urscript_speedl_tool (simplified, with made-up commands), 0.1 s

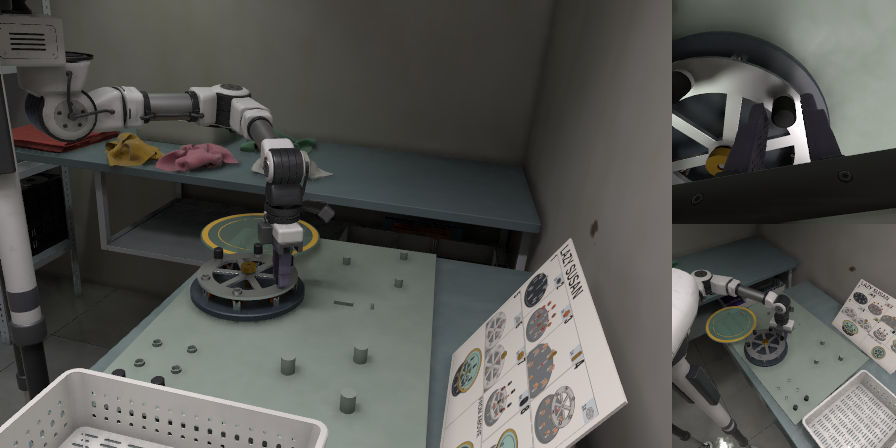R -74 494 973, 0 100 0, 37 0 -93, 29. Base. Camera 579, 2 36 93, 100 -7 0

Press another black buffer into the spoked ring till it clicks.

speedl(in_tool([0.000, 0.000, 0.000, 0.00, 0.00, 0.00]), a=5)
rq_move(178)
set_base([0.000, 0.000, 0.00])
